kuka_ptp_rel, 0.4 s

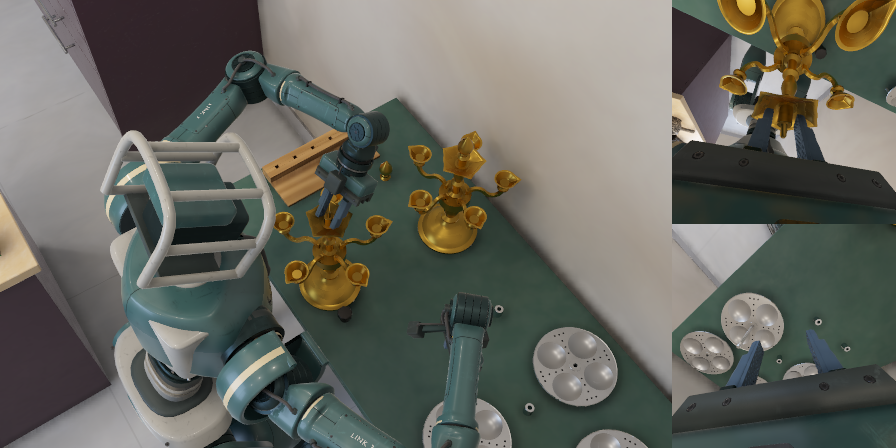R joints 128 72 -122 121 -78 89 68, 368 -322 981, -1 0 -100, 40 92 -1, 59. L joints 95 24 -79 99 128 -101 -86, 327 37 1049, -50 -11 -86, 21 -98 0, 29. Torso joints 360. Base. Camera -124 -665 2403, 29 43 -86, 83 -56 0

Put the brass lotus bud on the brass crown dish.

R: PTP_REL {A1 -0.02, A2 -0.05, A3 0.00, A4 -0.03, A5 0.01, A6 -0.01, A7 0.01}
L: PTP_REL {A1 2.97, A2 -0.73, A3 2.11, A4 -2.91, A5 2.01, A6 -3.34, A7 0.93}
